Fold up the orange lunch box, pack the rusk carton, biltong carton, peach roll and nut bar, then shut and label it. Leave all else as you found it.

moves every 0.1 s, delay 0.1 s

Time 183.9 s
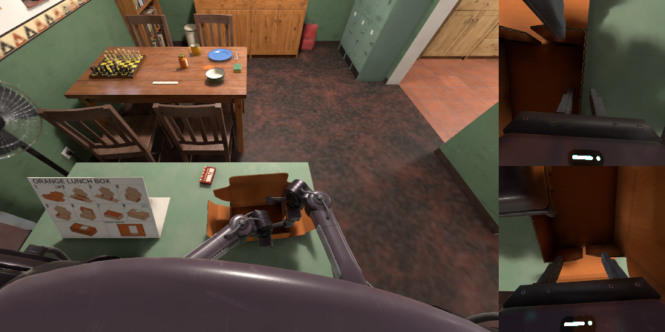C555 R539696319500600499492501600075e561625237 L518705298517598501507500400030e441625245

L485458502500492500500
L477466505501484499500
L468474507503473498500
L462479508504468497500
L460480508504467497500
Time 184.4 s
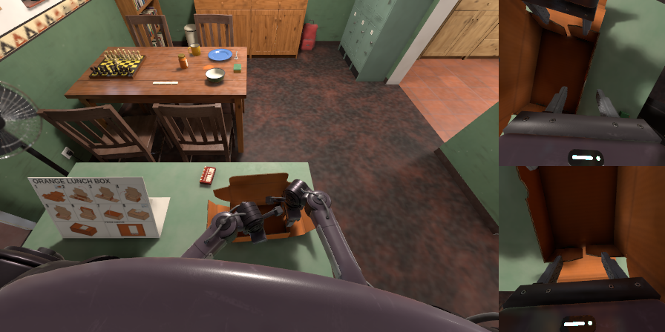C555 R539696319500600499491501600075e561625237 L507684300518598509532502405056e434624232

L459482509503466497500
L459486509503467497500
L458491510504467497500
L457496511504467497500
L457500511504467497500
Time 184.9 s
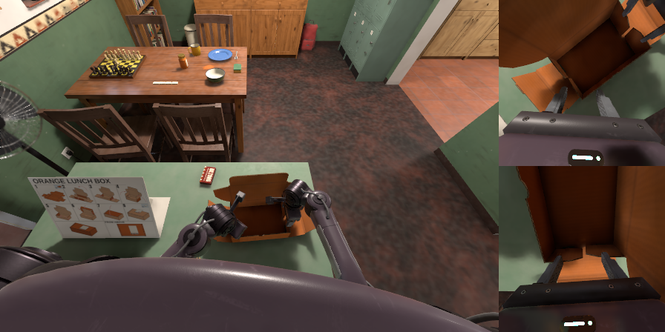C555 R539696319500600499491501600074e561625237 L484675305513596526583504444056e417617223

L457501511504467497500
L455502511503469498500
L455503509503472498500
L456504508503481497500
L455505506501492496500
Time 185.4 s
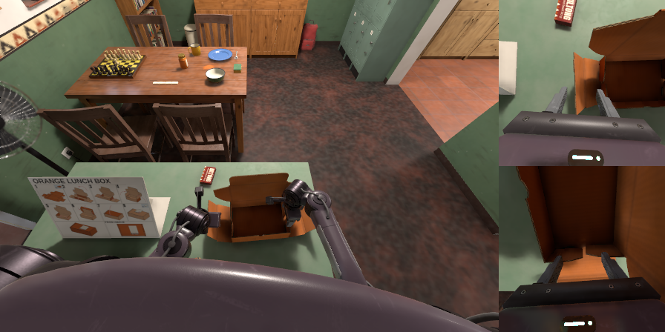C555 R539696319500600499491501600074e561625237 L459676310499593537600500502056e413612215

L454511502500498497500
L458521500500500497500
L467530501500501497500
L483538502500501498500
L501537503500500499500
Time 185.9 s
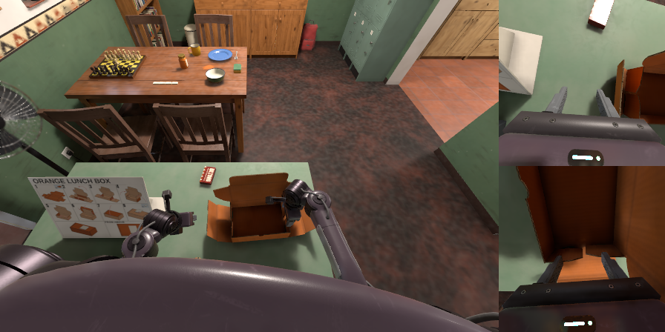C555 R539696319500600499491501600074e561625237 L436685312504593537599493508056e435613205

L522526504
L536511505
L541497504
L541487504
L539484504
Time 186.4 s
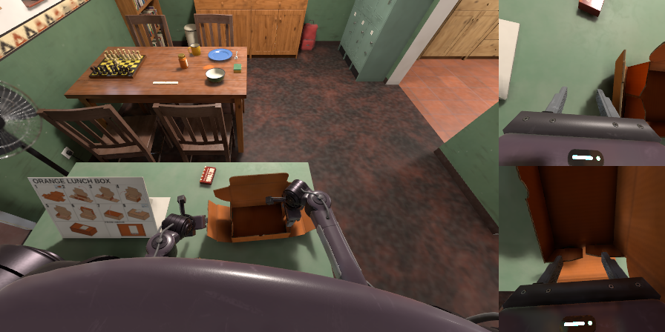C555 R539696319500600499491501600074e561625237 L448696314505593537599492508056e434616209

L537486503500500500500
L535490503
L535495503500500497500
L536502504501500492500
L536508504501500489500
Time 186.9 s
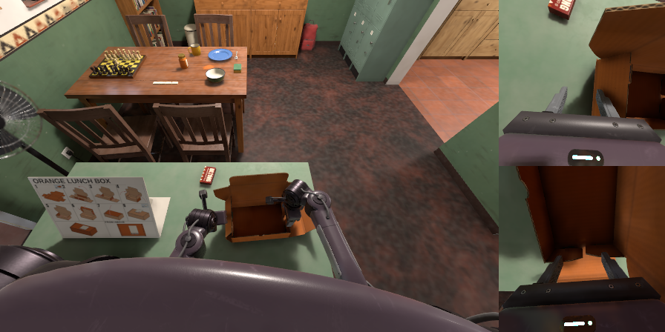C555 R539696319500600499491501600074e561625237 L468689315506592538599490509055e433618213

L533512503501500491500
L530514505502500496500
L521517509504500507500
L511519512506499515500
L502521511504499516500
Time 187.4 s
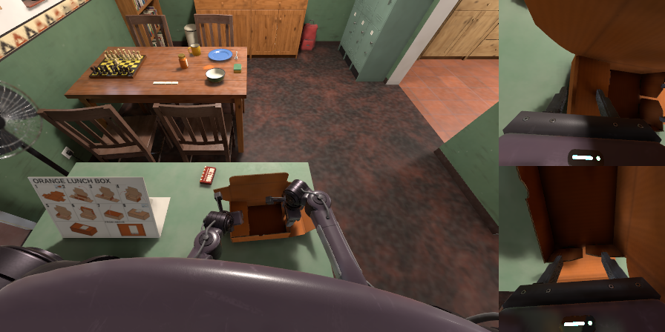C555 R539696319500600499491501600074e561625237 L484696318513590542598482508056e441620218

L498522509503500513500
L498521508504500507500
L497518506504500503484
L495510503
L492503500501500500468
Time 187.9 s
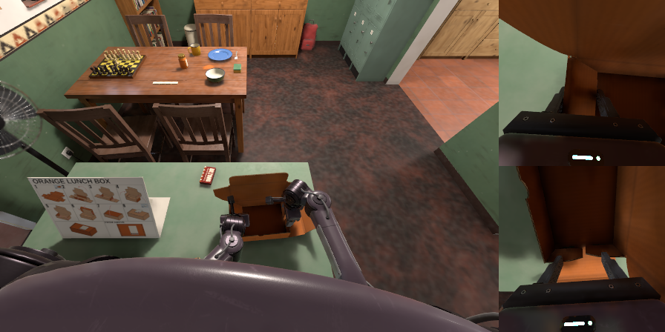C555 R539696319500600499491501600074e561625237 L484707323496587549600500508056e442624229

L490500500
L490499500500499500471
L492499499
L492500499500500500490
L495500500500501501490
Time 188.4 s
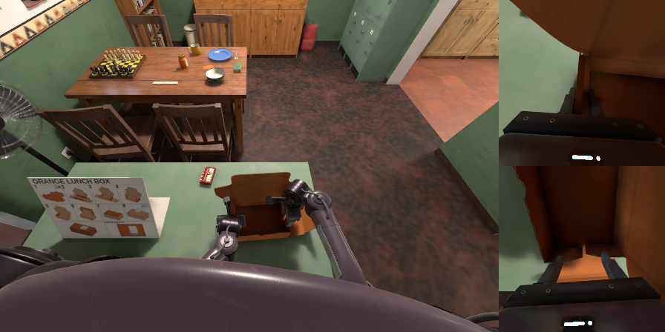C555 R539696319500600500491500600074e561625237 L480707323496587550600500509021e440623227

L497500500500500501491
L497500500500500501492
L497500500500500500492
L498500500500500500492
hold
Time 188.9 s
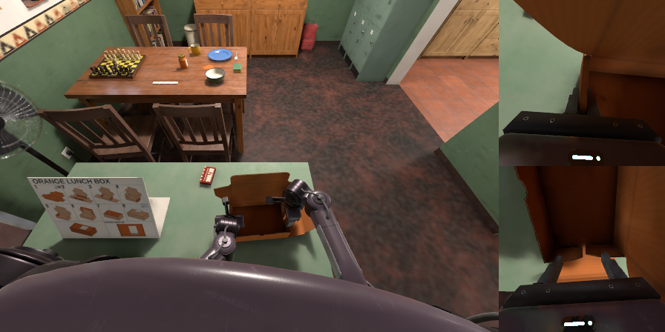C555 R539696319500600499491501600074e561625237 L479707322496587550600500508011e439623227

hold
hold
L500499500
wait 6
L500500500
L500504500
R501502499501500500482 L500507500
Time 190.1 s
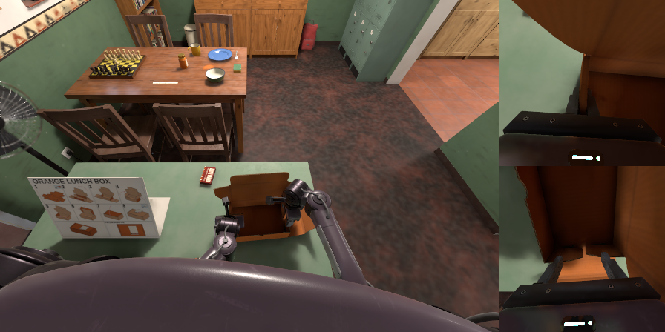C555 R539696319500600499491501600074e561625237 L479708322496587550600500509010e439623227

R501487499 L500508499
R501470500 L500509498
R500457502 L500512497
R503458501500506500500 L500513497
R508472501501517502500 L500515496
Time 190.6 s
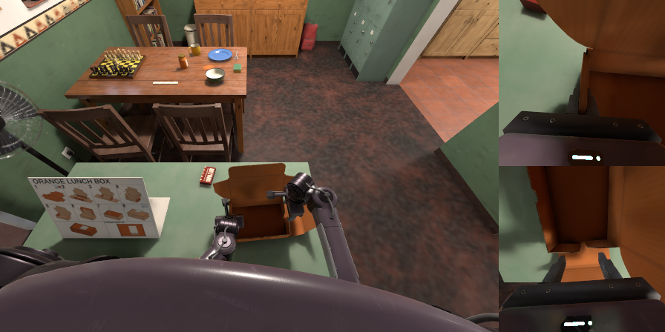C555 R539681320500600501493499600057e554625235 L478710323496587550600500509009e439623227

R512486502502527504500 L500516496
R515494502503532505500 L500517496
R517497502504533504500
R518499502504534504500 L500516496
R515500502503528504500
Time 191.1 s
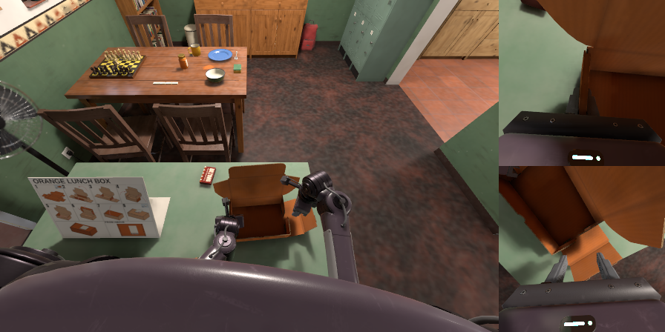C555 R547675320494599509546495589056e549625229 L478710323496587548600500509010e440624228

R508500501502514502500
R502500502501504500500e500501503
Re500501507
R500500501500501500500 L500515497502501501496
R506500501501511502500 L500511498
